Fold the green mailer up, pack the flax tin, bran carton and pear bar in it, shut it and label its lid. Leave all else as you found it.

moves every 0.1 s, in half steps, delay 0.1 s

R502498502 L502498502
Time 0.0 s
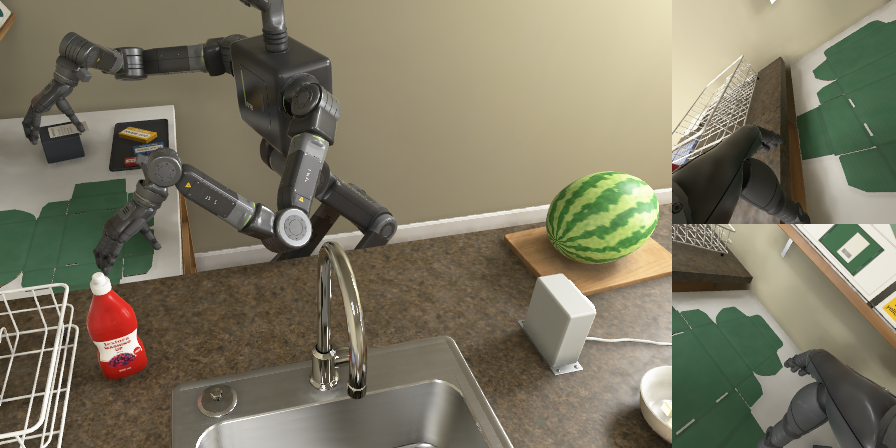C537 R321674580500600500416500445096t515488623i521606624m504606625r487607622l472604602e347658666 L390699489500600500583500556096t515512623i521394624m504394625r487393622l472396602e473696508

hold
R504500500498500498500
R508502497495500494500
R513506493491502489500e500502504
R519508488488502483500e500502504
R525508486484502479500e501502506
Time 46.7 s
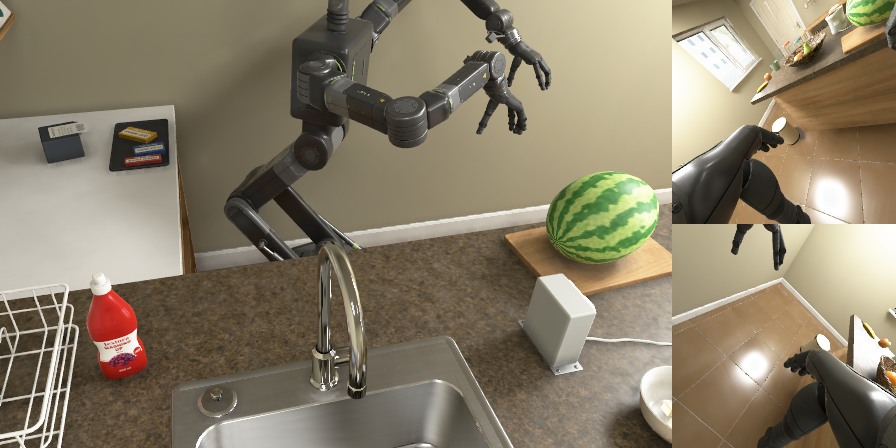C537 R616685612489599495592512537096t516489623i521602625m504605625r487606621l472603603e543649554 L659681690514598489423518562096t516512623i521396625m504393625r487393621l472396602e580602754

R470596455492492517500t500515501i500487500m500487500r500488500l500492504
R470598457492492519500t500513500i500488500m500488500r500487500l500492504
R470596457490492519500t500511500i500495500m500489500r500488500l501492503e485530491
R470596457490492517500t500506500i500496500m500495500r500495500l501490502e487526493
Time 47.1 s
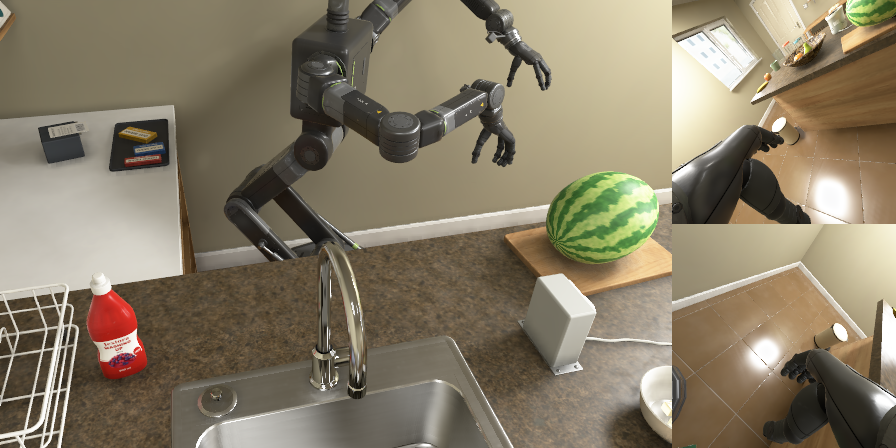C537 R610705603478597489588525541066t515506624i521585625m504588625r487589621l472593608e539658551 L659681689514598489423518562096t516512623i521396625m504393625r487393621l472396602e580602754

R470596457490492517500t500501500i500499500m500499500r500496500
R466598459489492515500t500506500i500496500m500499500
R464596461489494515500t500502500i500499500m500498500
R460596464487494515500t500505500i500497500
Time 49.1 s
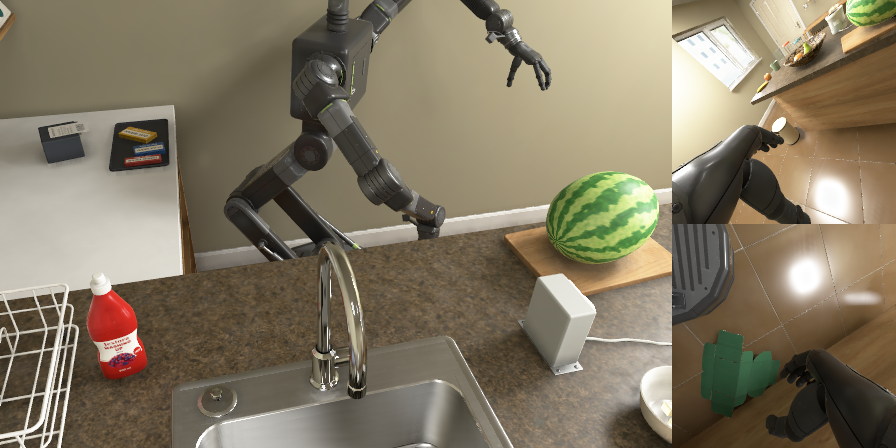C537 R561798574446557438561577518055t515512624i521582625m504582625r488583621l473584609e531695561 L659681689514598489423518562096t516512623i521396625m504393625r487393621l472396602e580602754

R484522496494500501500
hold
hold
hold
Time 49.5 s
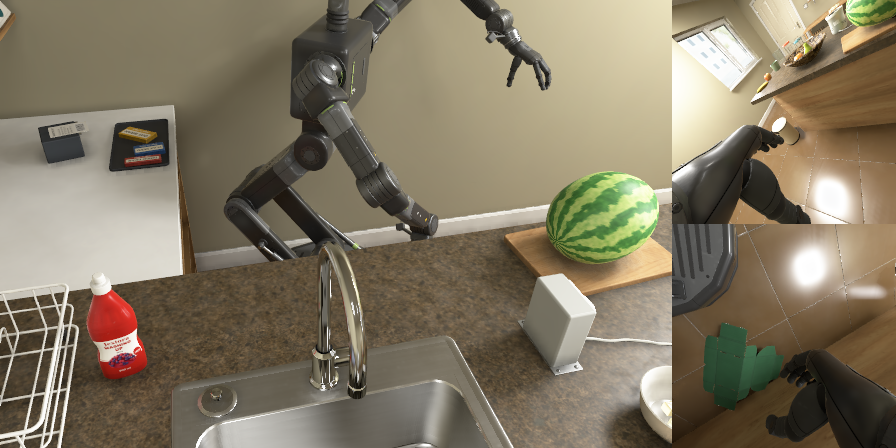C537 R557803573445554436560578514055t515512624i521582625m504582625r488583621l473584609e530700565 L659681689514598489423518562096t516512623i521396625m504393625r487393621l472396602e580602754

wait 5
R498500502 L498500498
R498510502e490520499 L498510498e505518508
R498524502e482542496 L498524498e507538515
R496538500500500502500e477562492 L498540500500500502500e508556519
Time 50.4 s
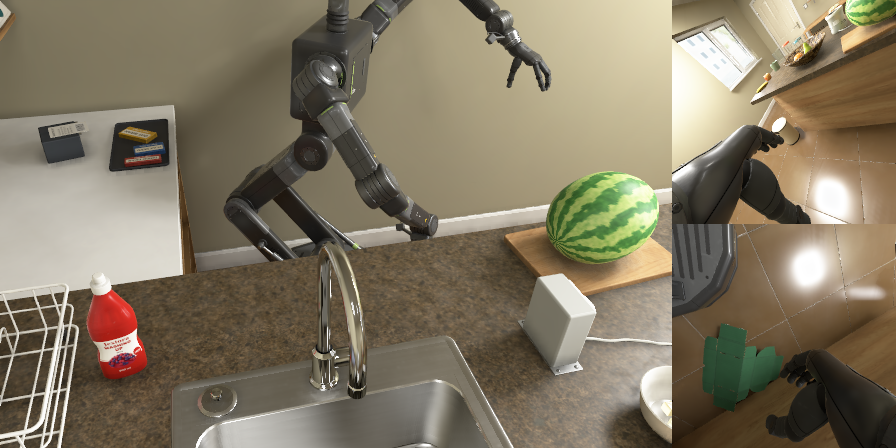C537 R558805574445554436560578515055t515512624i521582625m504582625r488583621l473584609e530701565 L659682689514598489423518562096t516512623i521396625m504393625r487393621l472396602e580603754

R496546500e479570492 L500548500e510562517
R496556498e480576498 L500556500e511564515
R498556500e484572500 L498556498e511560513
R496552500e487566495 L498550500e509556511
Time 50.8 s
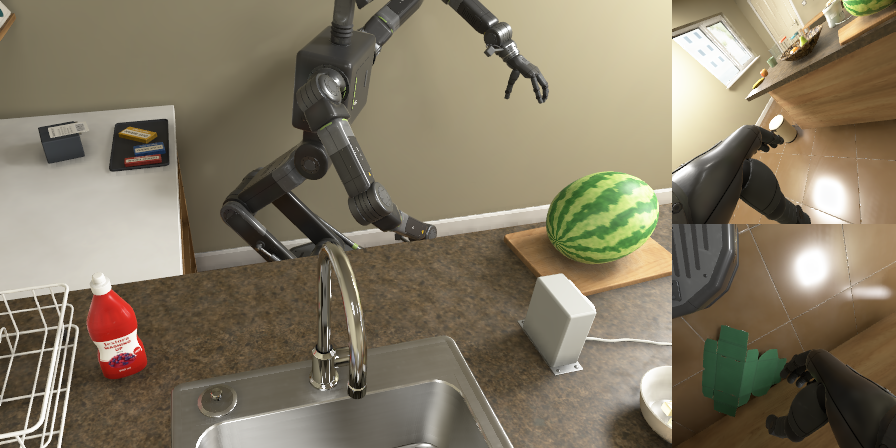C537 R557815574445554436560579515055t515512624i521582625m504582625r488583621l473584609e525715564 L659693689513599489423517562096t516512623i521396625m504393625r487393621l472396602e582615757

R498550500e489564493 L498548498e509556511
R496546500e491562491 L498544500e507556511
R498544500500500500500e493560491 L498544498e507556511
R498544500e493560491 L498542500500500502500e507556511
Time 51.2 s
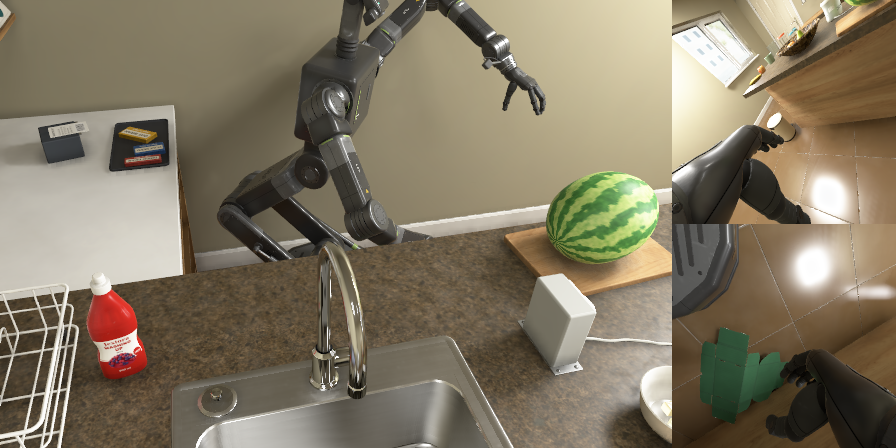C537 R557825574445554436560579515055t515512624i521582625m504582625r488583621l473584609e523728563 L659703689513599489423517562096t516512623i521396625m504393625r487393621l472396602e584626760

R498544500e493560493 L498544500e507556511
R498544500e491562493 L498542498e507556511
R500542500e493560491 L498540498e507556513
R500542500e493562491 L496540500e505558514
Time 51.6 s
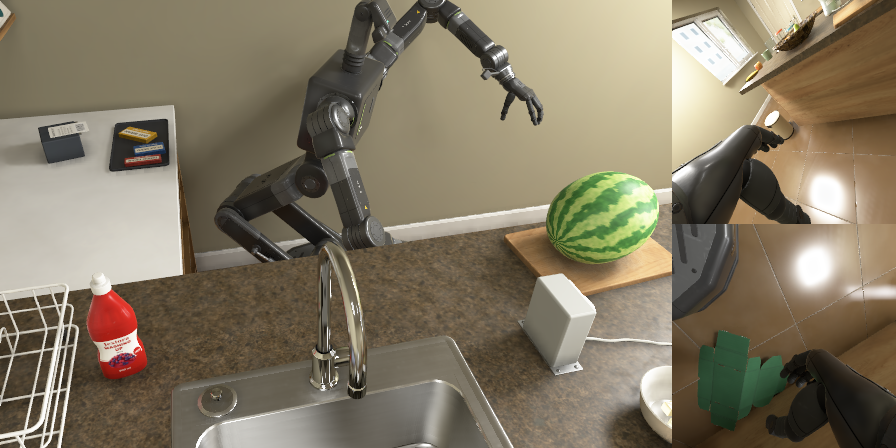C537 R556834574445554436560579515055t515512624i521582625m504582625r488583621l473584609e522740561 L659712689512599489423516562096t516512623i521396625m504393625r487393621l472396602e585637762

R500542500e491564491 L496542500e506562516
R500542498e489566491 L496542500e506564518
R502538498e487566491 L496536500500500498500e504566518
R502530498e487564489 L496526500e502566520
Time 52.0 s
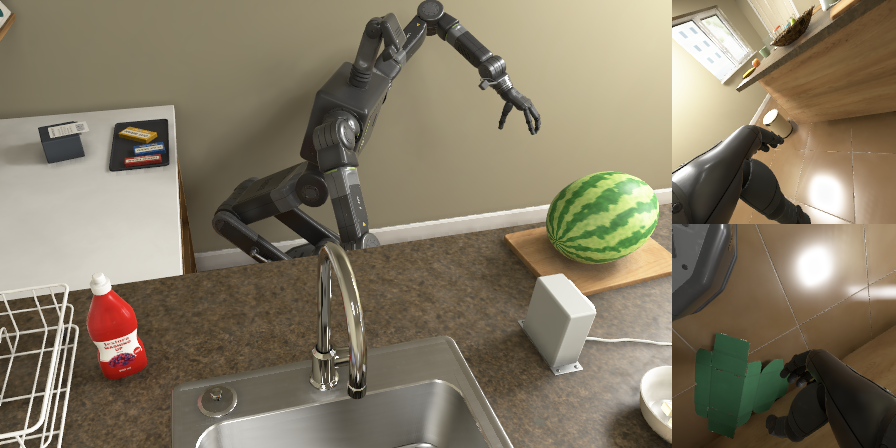C537 R557843574445554436560579515055t515512624i521582625m504582625r488583621l473584609e520752559 L659721689513599489423517562096t516512623i521396625m504393625r487393621l472396602e586649765

R504516498500500498500e485550491 L496512500500500498500e500554518
R504502498e486530499 L496498500e499530512
hold
hold
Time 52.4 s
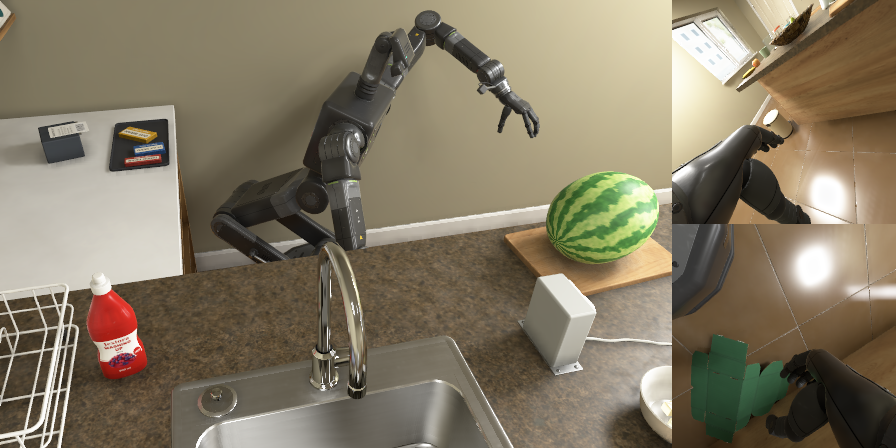C537 R558845573445554436560578515055t515512624i521582625m504582625r488583621l473584609e517762557 L659723689514598489423518562096t516512623i521396625m504393625r487393621l472396602e586659769

hold
hold
hold
hold
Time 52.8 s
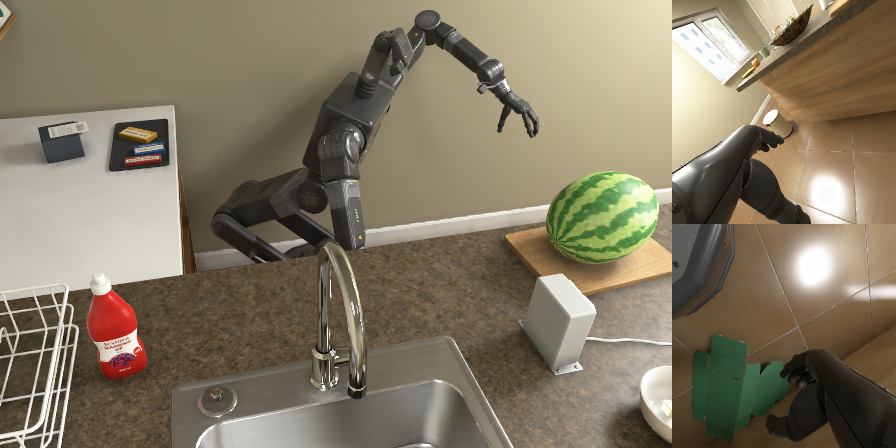C537 R557845574445554436560578515055t515512624i521582625m504582625r488583621l473584609e516762558 L659723689514598489423518562096t516512623i521396625m504393625r487393621l472396602e586659769

hold
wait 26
R498504500 L498502498
R496516500e489528507 L498518498e508522501
R494536503500500502500e479558510 L500540498500500502500e513550505
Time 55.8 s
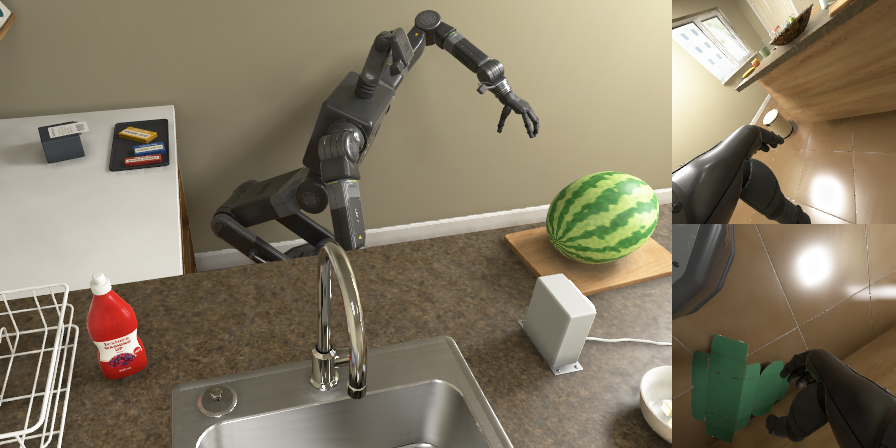C537 R557846574445554436560578515055t515512624i521582625m504582625r488583621l473584609e516762558 L659723689514598489423518562096t516512623i521396625m504393625r487393621l472396602e586659769

R492554503e477580512 L502558500e515574509
R496560500500500502500e481582512 L504562500e515576511
R498556500e483576510 L500556498500500500500e511574511
R498548500e484572506 L496546498e509572511
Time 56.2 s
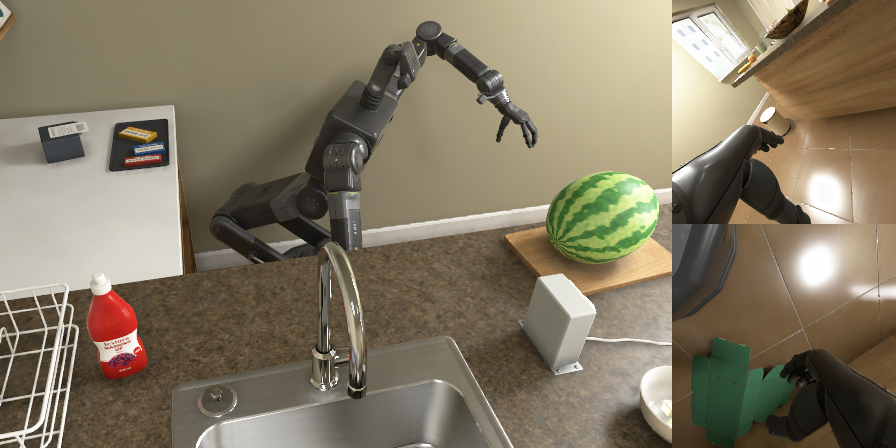C537 R556855574444554437559579515055t515512624i521582625m504582625r488583621l473584609e513775560 L660734689513599489423517562096t516512623i521396625m504393625r487393621l472396602e589671770

R502540500e488570501 L496536500e505572512
R502536498e486570501 L494532501e503574514
R506524497498498498500e484568500 L494520501500500498500e499574514
R508506497498500496500e484546504 L494500501e497548510
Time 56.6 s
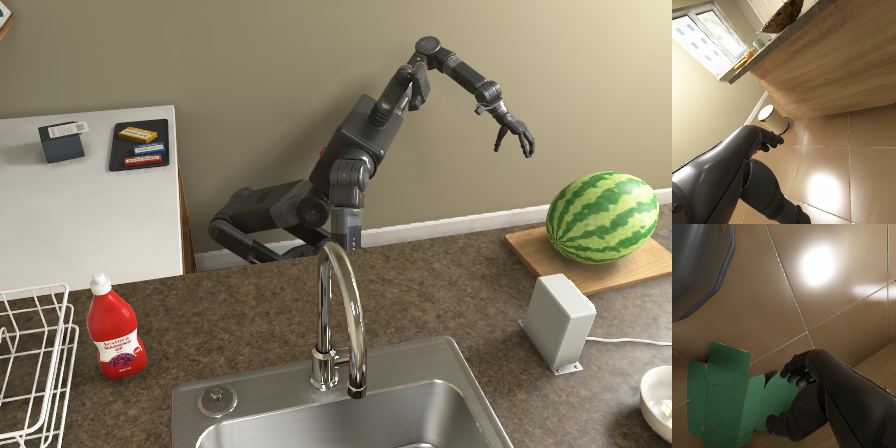C537 R556865574444554437559579515055t515512624i521582625m504582625r488583621l473584609e510790561 L659743689512599489423517561096t516512623i521396625m504393625r487393621l472396602e590685773

R504496498e490520505 L494490501
Re496502504 L494488501500502498500
hold
hold
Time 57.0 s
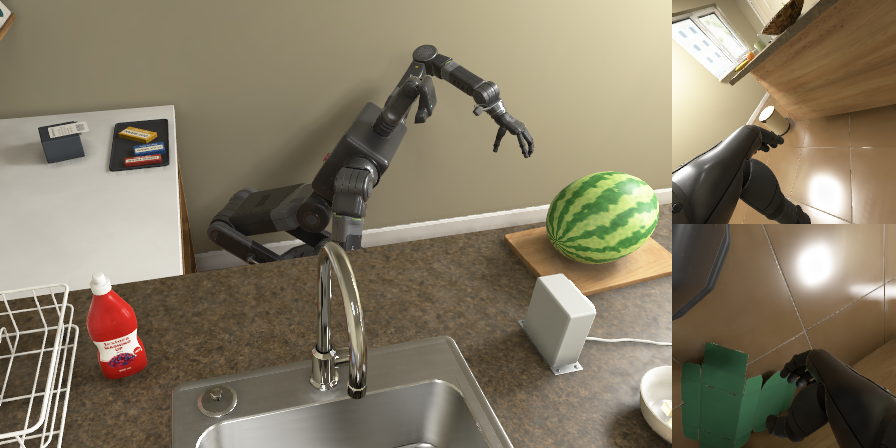C537 R558865573445554436561578514055t515512624i521582625m504582625r488583621l473584609e507795562 L659742689514598489423518562096t516512623i521396625m504393625r487393621l472396602e588692775

hold
L500498498
hold
hold
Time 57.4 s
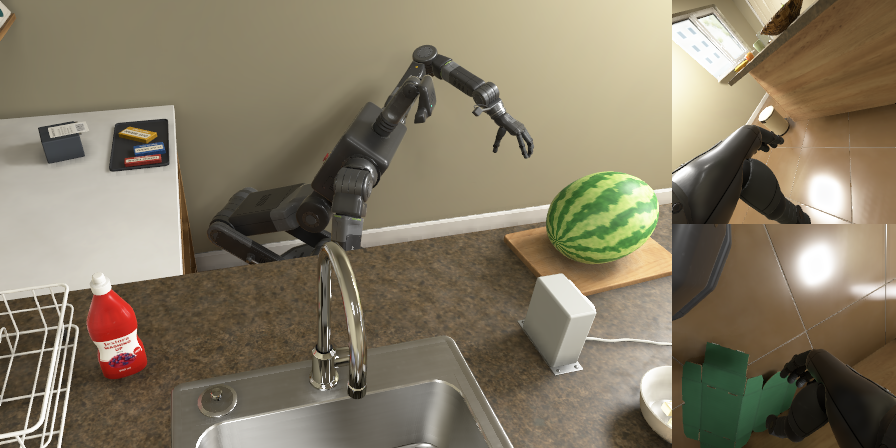C537 R557865574445554436560578514055t515512624i521582625m504582625r488583621l473584609e507796562 L659743689514598489424518562096t516512623i521396625m504393625r487393621l472396602e589692775

hold
hold
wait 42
R492542505
R487584509
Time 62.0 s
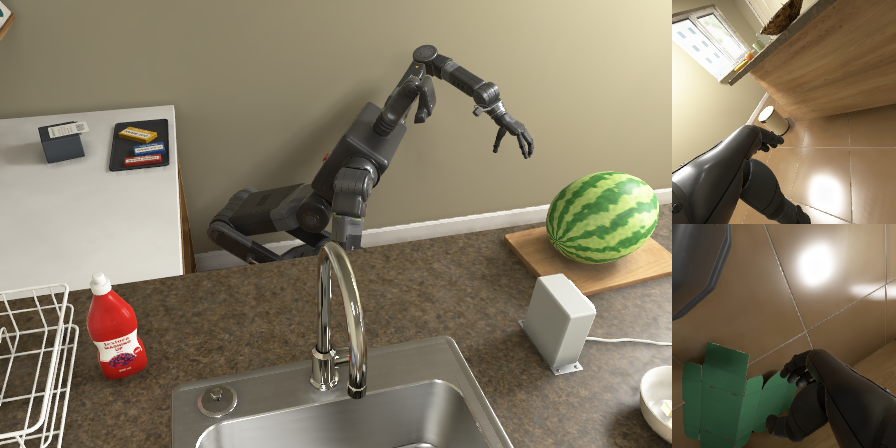C537 R557866574445554436560578514055t515512624i521582625m504582625r488583621l473584609e507796562 L659743689514598489424518562096t516512623i521396625m504393625r487393621l472396602e589692775

R481610512
R483610512
R481612512
R481610510
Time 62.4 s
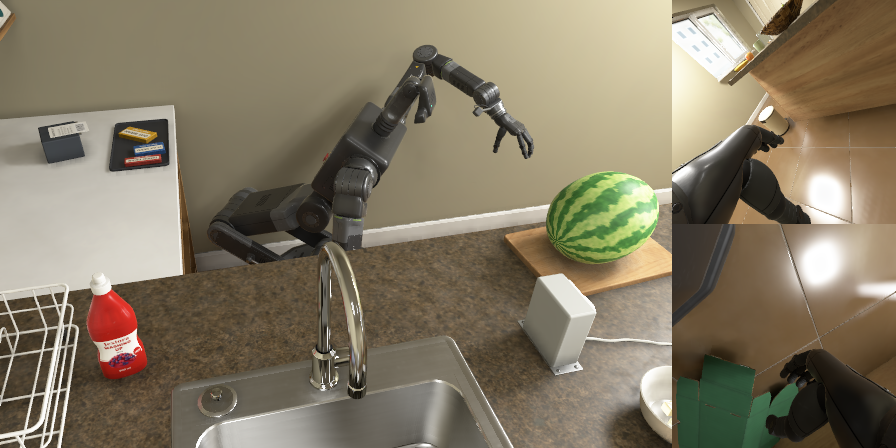C537 R554887576444553436560579514055t515512624i521582625m504582625r488583621l473584609e509800569 L659743689514598489424518562096t516512623i521396625m504393625r487393621l472396602e589692775

R478608504
R475604494
R468584479
R461560468
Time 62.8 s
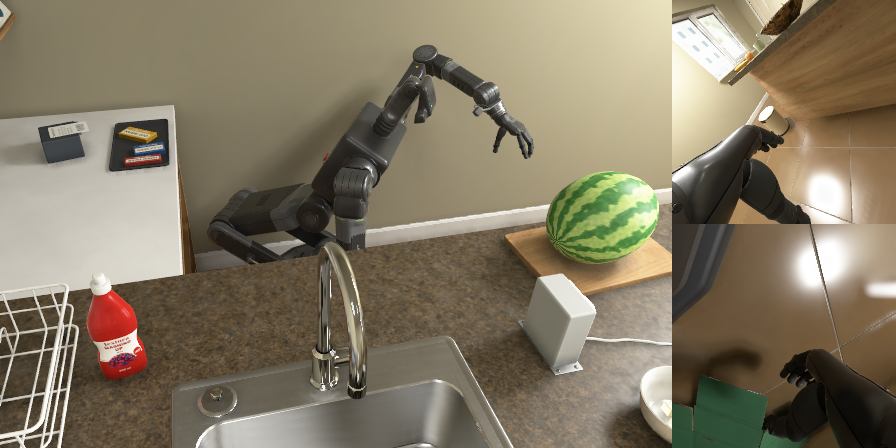C537 R550908576444553436560579514055t515512624i521582625m504582625r488583621l473584609e515804580 L659743689514598489424518562096t516512623i521396625m504393625r487393621l472396602e589692775

R456534462
R456518464
R459510466
R463506467
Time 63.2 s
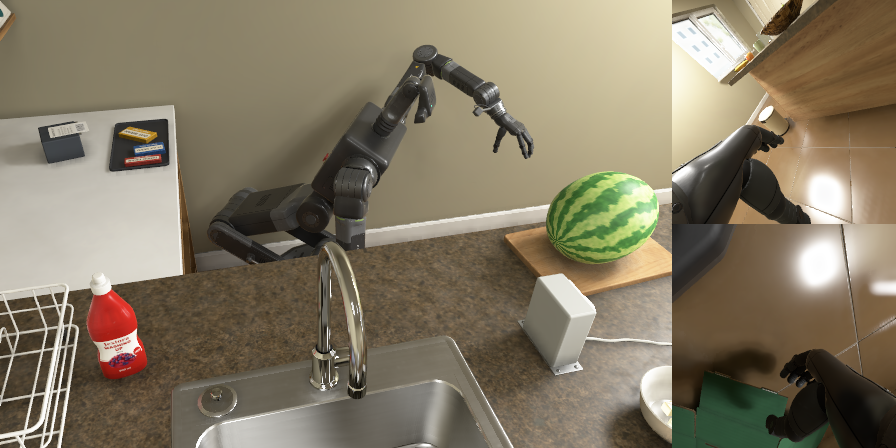C537 R542915569445554436560579514055t515512624i521582625m504582625r488583621l473584609e515805581 L659743689514598489424518562096t516512623i521396625m504393625r487393621l472396602e589692775

R476504478
R487500491
hold
hold
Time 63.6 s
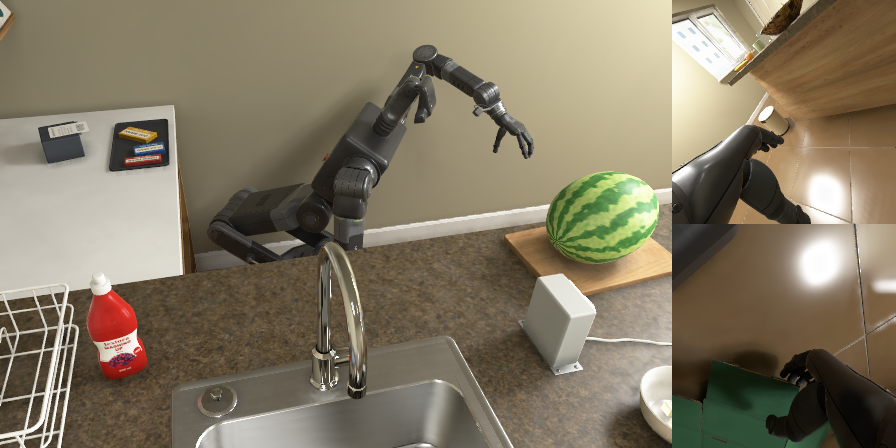C537 R537916566445554436560578514055t515512624i521582625m504582625r488583621l473584609e512804579 L659743689514598489424518562096t516512623i521396625m504393625r487393621l472396602e589692775

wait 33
Rt500504500i500495500m500496500r500496500l500496500
Rt500505500m500495500r500495500
Ri500495500m500495500r500495500l500496500
Rt500504500i500495500m500495500r500495500l500496500
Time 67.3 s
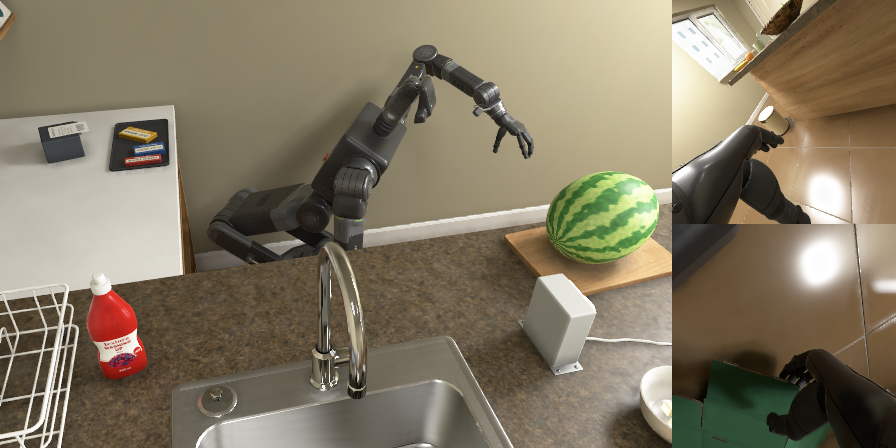C537 R537916566445554436560579514048t515515624i521578625m504578625r488579621l473581609e512804579 L659743689514598489424518562096t516512623i521396625m504393625r487393621l472396602e589692775

Rt500504500i500495500m500495500r500495500l500496500
Rt500504500i500495500m500495500r500495500l500496500
Rt500504500i500495500m500495500r500495500l500496500
Rt500504500i500495500m500495500r500495500l500496500
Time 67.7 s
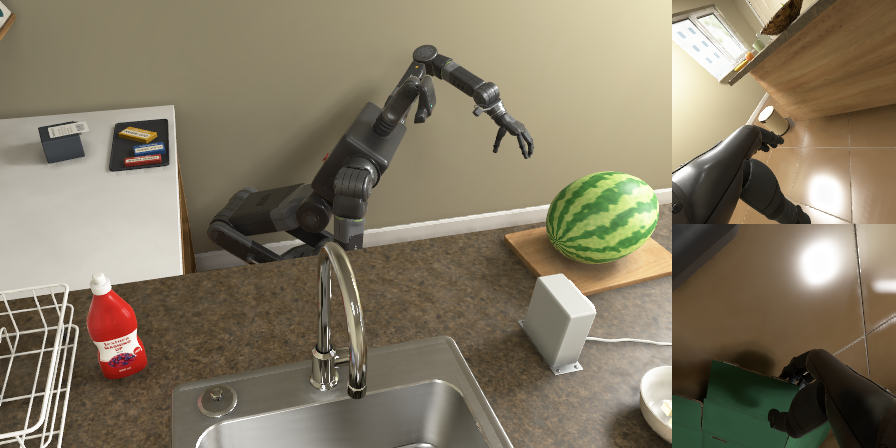C537 R537916566445554436560579514037t515520624i521572625m504572625r488573621l473576609e512804579 L659743689514598489424518562096t516512623i521396625m504393625r487393621l472396602e589692775

Rt500504500i500495500m500495500r500495500l500496500
Rt500504500i500495500m500495500r500495500l500496500
Rt500504500i500495500m500495500r500495500l500496500
Rt500505500i500495500m500495500r500495500l500495500
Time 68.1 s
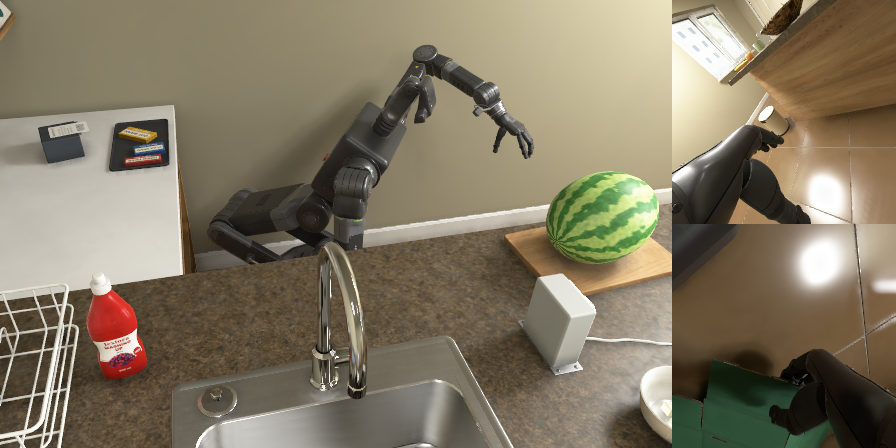C537 R537916566445554436560579514026t515525624i521566625m504566625r488566621l473570609e512804579 L659743689514598489424518562096t516512623i521396625m504393625r487393621l472396602e589692775

Rt500505500i500495500m500495500r500495500l500495500
Rt500505500i500495500m500495500r500495500l500495500
Rt500505500i500494500m500495500r500495500l500495500
Rt500505500i500494500m500495500r500495500l500495500
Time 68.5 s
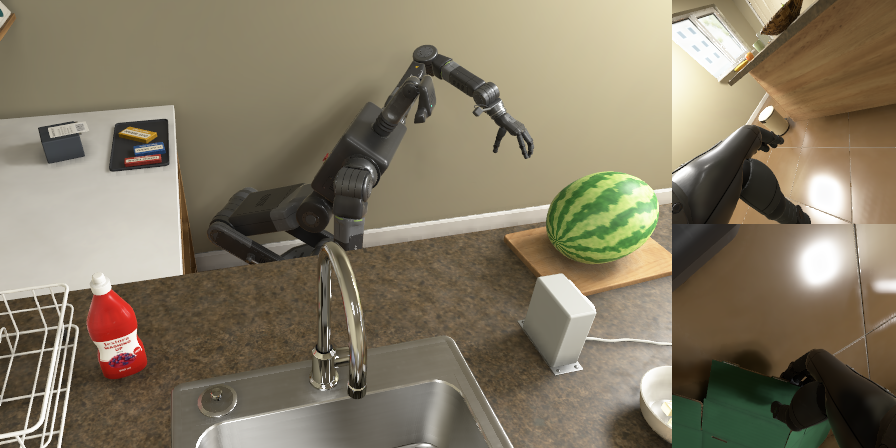C537 R537916566445554436560579514014t515530624i521559626m504559625r488560622l473564609e512804579 L659743689514598489424518562096t516512623i521396625m504393625r487393621l472396602e589692775

Rt499505500i500494500m500495500r500495500l500495500
Rt499505500i500494500m500495500r500495500l500494500
Rt500505500m500495500r500495500l500494500
Rt501511496i499493497m500498499r500494500l500492500
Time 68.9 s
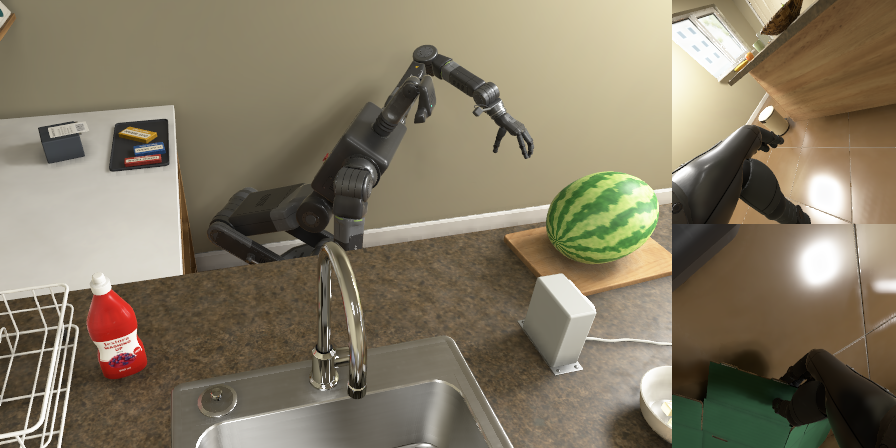C537 R537916566445554436560579514003t515535625i522554627m504553625r488554622l472557609e512804579 L659743689514598489424518562096t516512623i521396625m504393625r487393621l472396602e589692775

Rt503525489i498486493m500496497
Rt506537480i498482490m500493495r501495497
Ri499482490m500492495r501493496
Ri499480490m501490495l500498500
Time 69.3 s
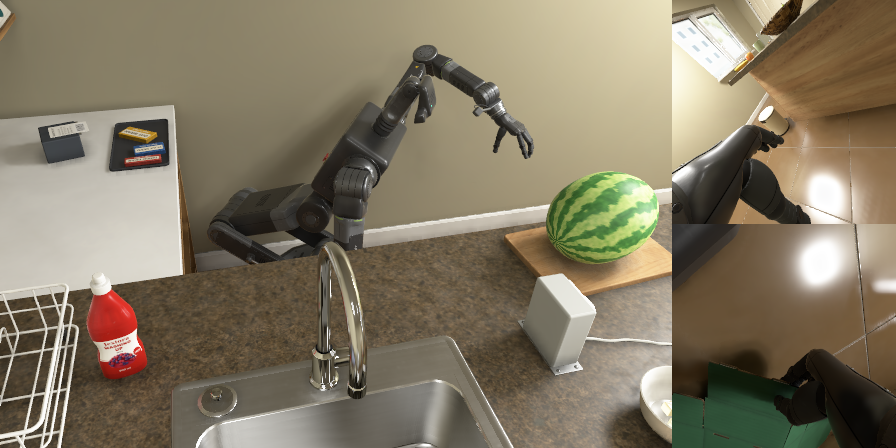C537 R537916565445554436560579514000t515539623i521552625m504552624r487552622l472551609e512804579 L659743689514598489424518562096t516512623i521396625m504393625r487393621l472396602e589692775

Rt505533482
Ri499479490r502493497
hold
hold
hold
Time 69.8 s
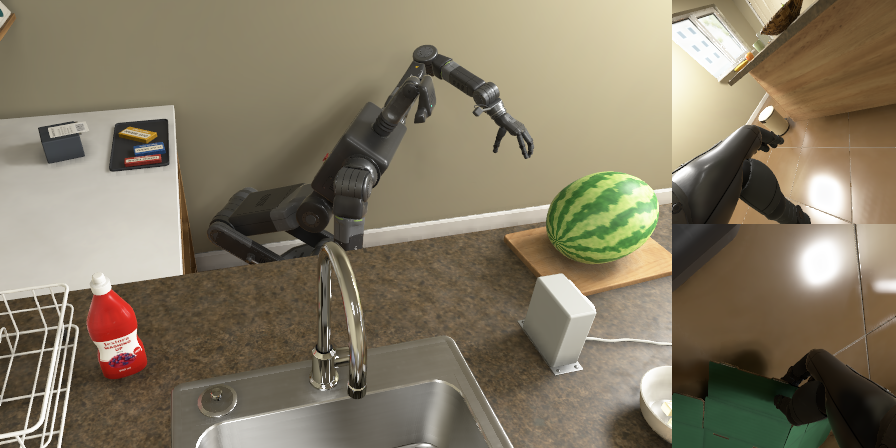C537 R537916566445554436560579514000t515539623i521551625m505551624r488551622l472549610e512804579 L659743689514598489424518562096t516512623i521396625m504393625r487393621l472396602e589692775

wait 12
Rm499491495r501492496
R502490500500500500500
R508468499502502502500e491488473
R514448499504504504500
R518438496504506504500m501493496
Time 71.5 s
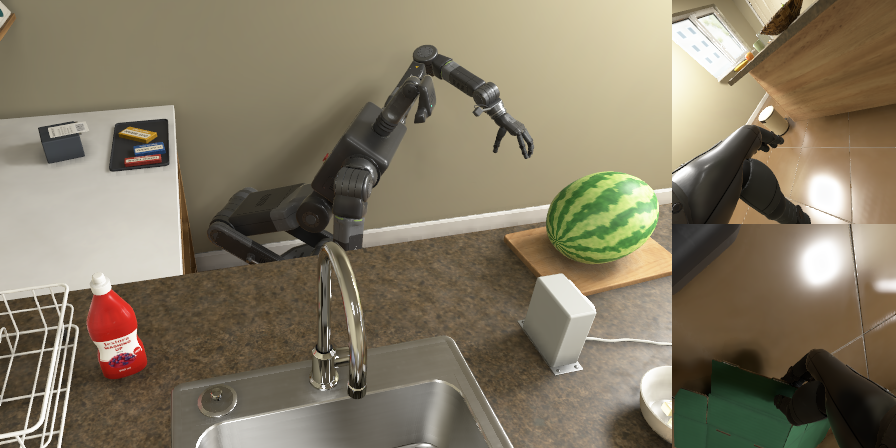C537 R538912566444554437559579515000t515540623i521552625m503551624r487550621l472549610e511803577 L659743689514598489424518562096t516512623i521396625m504393625r487393621l472396602e589692775

R518436498504504504500
R522436498506504503500 L498498500
R524438500507504505500
R526440502507504505500
